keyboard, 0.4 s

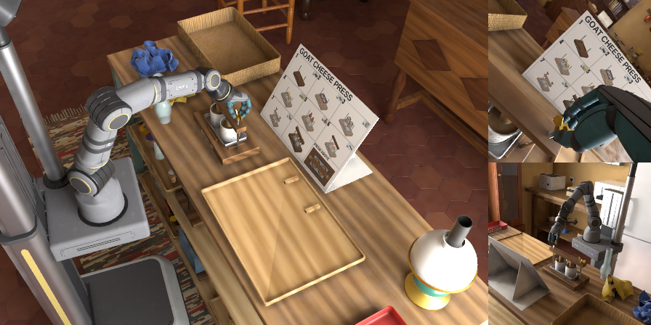R -12 1097 1196, -1 100 0, 89 0 45, 11, tips 13 26 104, 18 49 105, 3 51 105. Camera 2084, 0 74 67, 100 -1 0

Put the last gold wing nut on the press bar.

> a1 f9 x11 thumb -1 -1 0
